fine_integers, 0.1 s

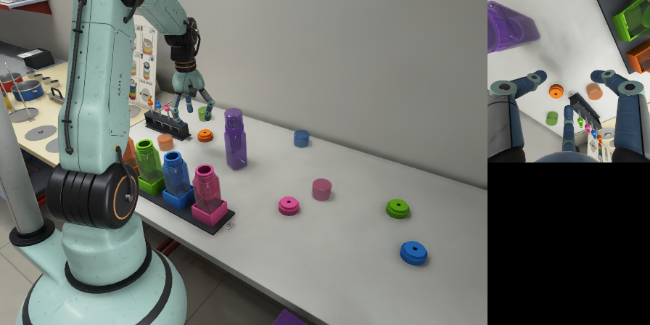R 424 194 162, -1 0 -100, -38 93 1, 77, tips 0 -47 146, 40 23 146, -40 23 146. Base. Camera -244 -508 671, 64 49 -59, 58 -81 -5
42437,19395,16174,6057,-30727,-83,7685,0,-4657,14625,4029,2326,14622,-4007,2297,14613,0,0,0

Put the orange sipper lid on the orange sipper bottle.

46663,22103,14074,7942,-30377,-117,7697,0,-4699,14614,4056,2380,14620,-3999,2295,14619,-2,-2,0
